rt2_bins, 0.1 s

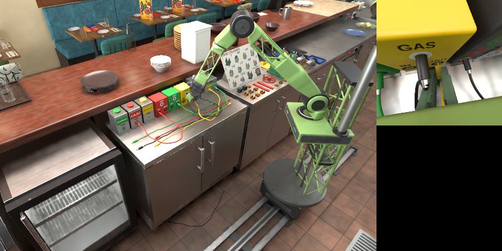R 865 -154 907, 22 -58 -79, -68 -67 30, 12. Base. Camera 758 1444 1913, 6 -79 -61, -100 -7 -1

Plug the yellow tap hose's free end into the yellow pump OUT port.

0 129 126 128 128 128 128 255 128 128 128
